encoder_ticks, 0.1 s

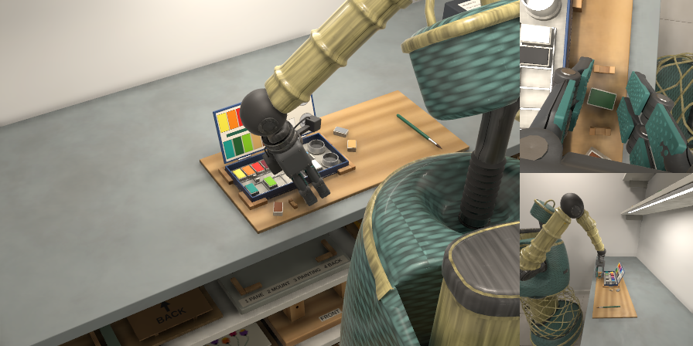R joints 139 -5 54 117 -51 -69 -7, 488 93 803, 5 -44 -90, -100 -9 -1, 38. Torso joints 419. Camera -638 466 1827, 75 -18 -64, -23 -97 -1
3633,1993,2666,3383,1465,1263,1973,38,419

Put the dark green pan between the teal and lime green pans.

3633,1993,2665,3383,1465,1263,1973,20,419
